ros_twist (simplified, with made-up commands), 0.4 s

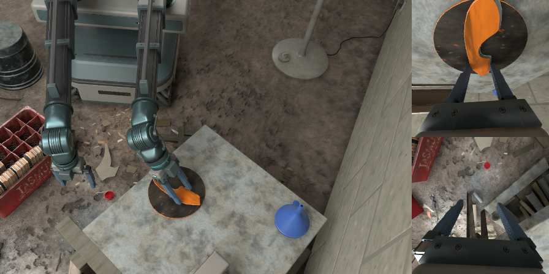R 813 14 315, 0 0 -100, 0 100 0, 80. L 839 340 351, 25 47 -85, -89 46 0, 46. Camera 1325 374 1386, -56 2 -83, -5 100 6

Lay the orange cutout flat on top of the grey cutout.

right_twist: {linear: {x: 0.000, y: 0.000, z: 0.000}, angular: {x: 0.00, y: 0.00, z: 0.00}}
right_gripper: {position: 0.080}
left_twist: {linear: {x: -0.001, y: 0.002, z: -0.001}, angular: {x: 0.00, y: 0.00, z: 0.00}}
left_gripper: {position: 0.080}
